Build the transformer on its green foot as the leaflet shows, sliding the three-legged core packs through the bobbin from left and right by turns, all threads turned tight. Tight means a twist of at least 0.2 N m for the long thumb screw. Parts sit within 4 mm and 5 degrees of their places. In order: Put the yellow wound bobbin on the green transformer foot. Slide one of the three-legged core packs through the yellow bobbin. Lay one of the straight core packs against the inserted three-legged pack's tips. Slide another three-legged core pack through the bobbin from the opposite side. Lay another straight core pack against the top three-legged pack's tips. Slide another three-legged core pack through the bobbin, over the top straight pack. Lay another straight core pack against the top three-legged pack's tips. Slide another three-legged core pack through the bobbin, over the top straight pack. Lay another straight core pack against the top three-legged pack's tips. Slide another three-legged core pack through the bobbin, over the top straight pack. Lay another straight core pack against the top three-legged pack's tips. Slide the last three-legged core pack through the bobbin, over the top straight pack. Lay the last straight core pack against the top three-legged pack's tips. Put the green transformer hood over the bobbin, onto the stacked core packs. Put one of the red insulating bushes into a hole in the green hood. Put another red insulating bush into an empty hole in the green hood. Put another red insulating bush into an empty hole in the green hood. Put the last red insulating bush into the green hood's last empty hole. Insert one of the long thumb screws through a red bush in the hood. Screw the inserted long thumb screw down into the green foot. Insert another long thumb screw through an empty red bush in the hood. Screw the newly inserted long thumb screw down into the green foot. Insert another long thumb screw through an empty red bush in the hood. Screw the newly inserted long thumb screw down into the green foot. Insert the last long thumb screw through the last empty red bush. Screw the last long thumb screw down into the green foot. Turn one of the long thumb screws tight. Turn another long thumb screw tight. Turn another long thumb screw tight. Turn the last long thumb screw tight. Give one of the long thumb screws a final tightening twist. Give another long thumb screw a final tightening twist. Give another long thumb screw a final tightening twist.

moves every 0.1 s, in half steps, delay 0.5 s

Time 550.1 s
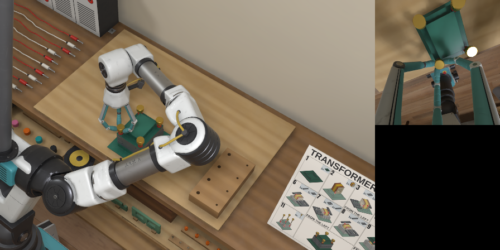C554 R466858508500600500500500400016t500488696i519511699m491504696e518773437

Rt500526489i452477475m537478478
hold
hold
R501496502503510501500i451479475
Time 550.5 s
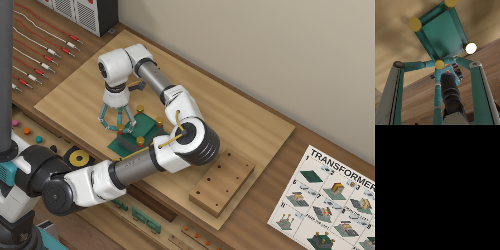C554 R466858508501600500485500401017t500488696i520509699m492506696e518773438

R501496504503520501500
R503496503502528499500
R503496503500528500500
R503496503500522500500t501525489i449481474m536476477
Ri448483474m535474477
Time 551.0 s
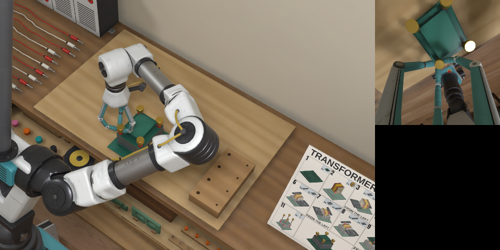C554 R466858508501600500483500402017t500488696i520509699m492506696e517773437

hold
Rt501524490i447484474m534473477
hold
Rt501524490i446486474m534472477
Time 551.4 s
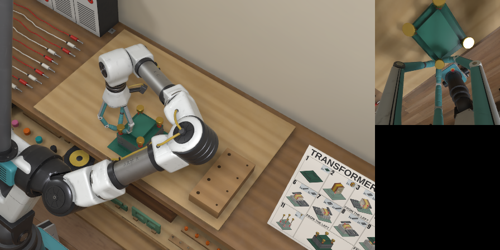C554 R466858508500600500469500405017t500489696i521508699m494508696e517771437

R503496501502510499500
R504496501502520499500
R504496501502528499500t501523490i445487473m533471477e500502494
R504496501500530500500
R504498501500522500500t501523490i444490473m533469477
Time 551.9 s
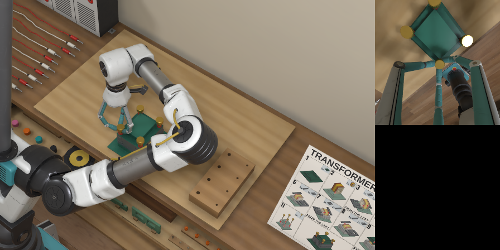C554 R466858508500600500466500406017t500489696i521508699m493509697e517771437

hold
Rt501523490i443492472m532466476
Rt501523490i442493472
Rt501523491m531465476
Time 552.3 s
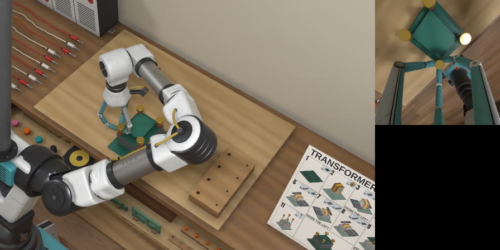C554 R466858509500600500455500411017t500489696i522507699m494510697e516771436

Rt501517494i454489480m528478484
R500496500t500506498i484497496m509490496
R497496499502500499500t500499500i501500500m500500501
Ri501501500m499500500
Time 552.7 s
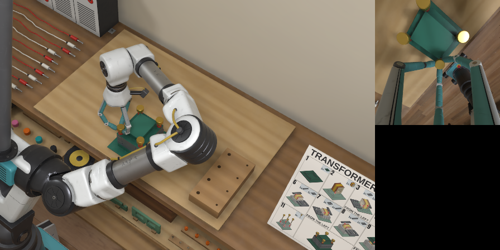C554 R466858509500600500451500413017t500489696i521508699m494510697e516770436

R497498499t500498500i501501500m499500500
Rt500498500i501501500m499500499
Rt500494501i503504500m493502500
R496498499t500489502i504506500m485503501
Rt500490502i501505500
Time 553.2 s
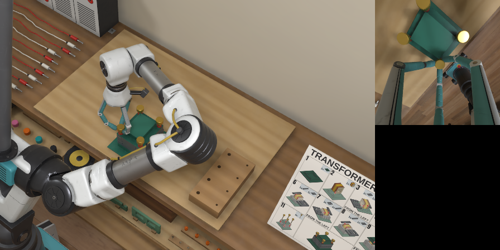C554 R466858509500600501451501413022t500487696i524508699m492512698e516770436

Rt500493502i499502500m492501501
R496494499i497500500
R497478499500506500500t500498501i498500500m499499501
R503462501500512500500
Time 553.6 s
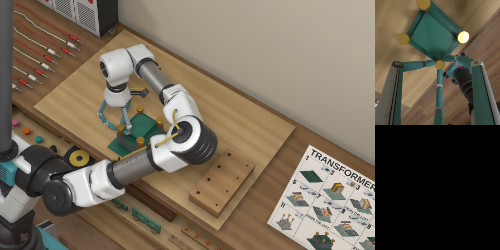C554 R467858509500600501451501413030t500482697i526511699m487513698e516770436

R533458510500524500500t500499500
R568468519500532500500e511514475
R602482527500538500500e519526475
R618492530500542500500e522530478
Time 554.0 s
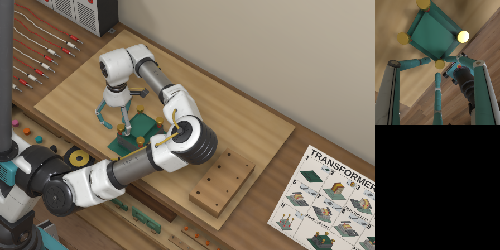C554 R466858509500600501451501413043t500473699i525514699m476515699e516770436

R620496531500542500500e518526484
R613498529499542498500e514520491
R579506522499540498500
R542510511499536498500
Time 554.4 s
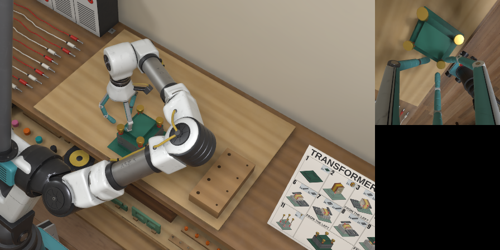C554 R474852511500600501439501421044t500472699i525514699m476514700e516770432

R511508502501524497500
hold
hold
hold
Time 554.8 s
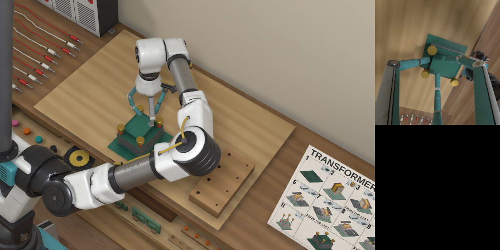C554 R494851516499600501421500439044t500472699i525514699m476514700e519774430

R498508501498500501500
R499518503
R499526503
R499524503
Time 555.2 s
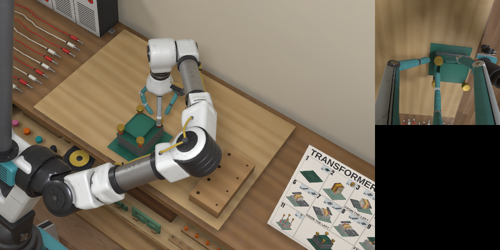C554 R498853517500600501413501450044t500472699i525514699m476514700e518773430

hold
hold
R497500499
Rt500502500i498499500m503498500
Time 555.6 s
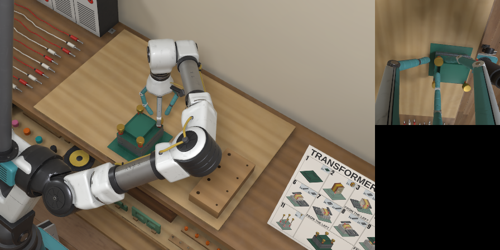C554 R498855517500600500413500450044t500472699i525514699m476514700e519774431

Rt500505500i496498500m504498500
Ri496498500m503498500
Rt500508498i489494497m511493497
Rt500518494i477487492m524486491
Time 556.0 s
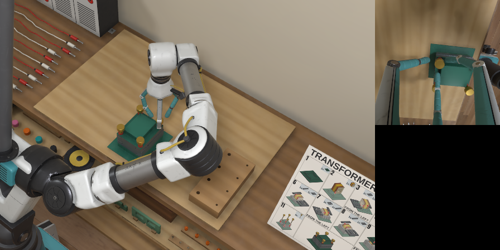C554 R498858517500600500413500450044t500472699i525514699m476514700e519775431

Rt500527490i465480484m534480484
Rt500528487i457475477m536480479
R497496503t500527488i456475476m536480479
Rm535481480
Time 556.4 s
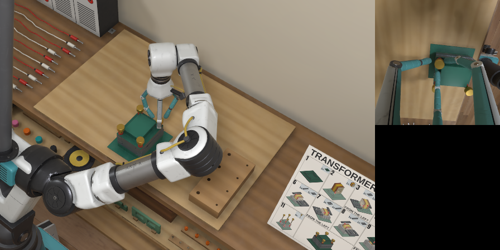C554 R498858517500600500413500450032t500478699i520512699m482511699e519775431

Rt500525489i456474476
Rm535482480
hold
hold
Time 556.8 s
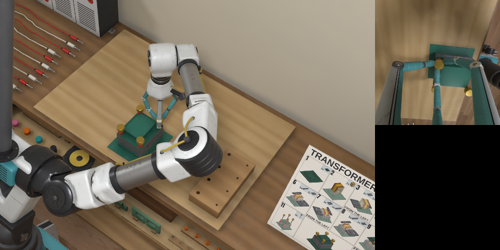C554 R498858517500600500413500450017t500487695i518511698m491504696e519775431

hold
R499496503500510500500
R499496503500520500500
R501496502502528499500
R500496500501528497500e502502493
R500494500501520497500t500525490i454476475m535481480
hold
Ri453479476m534480480
hold
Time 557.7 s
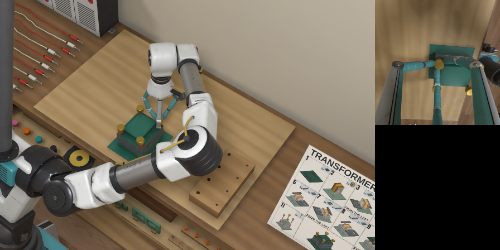C554 R498858517499600499410499456017t500487695i519510698m491505696e519774431

hold
R500496500502508499500
R502496499502516499500t500524490i452480476m534479480
R502496499500522500500
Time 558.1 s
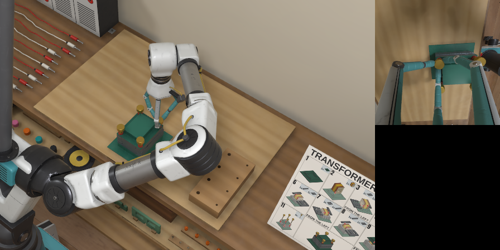C554 R498858517500600499406500466017t500488695i520509698m492507696e519774431

R502496499500522500500
R502496499499518498500i451482475m533477479
R501496497501510497500
Ri450483475m532476480
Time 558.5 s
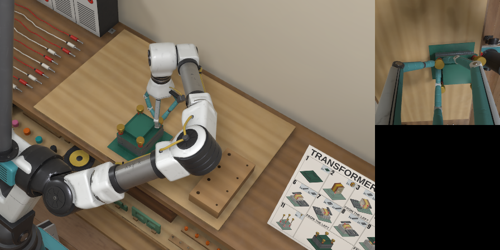C554 R498858517500600500405500469017t500488695i520509698m492507696e519774431

hold
Rt501523491i449484475
hold
R502496499500508500500
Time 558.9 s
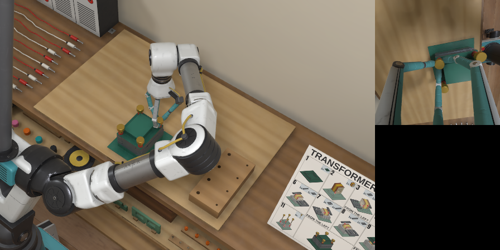C554 R499858517500600499402500479017t500488695i520509698m493508696e518773431

R502496499500514500500t501523491i449485475m532475480
R502496499500518500500
R501496497502518499500t501522491i448486474m532474479
R501496497
R503496497501508497500t501522491i450479474m530473480
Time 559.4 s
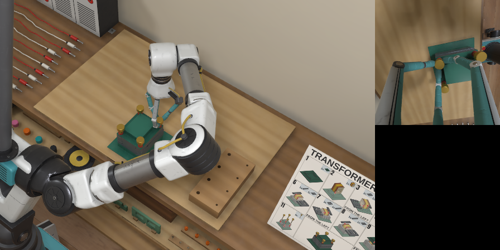C554 R499858517500600500402500479017t500488695i520509698m492508696e518773431

Rt501522491i454478476
hold
hold
R499494498t501511496i475488491m515485492
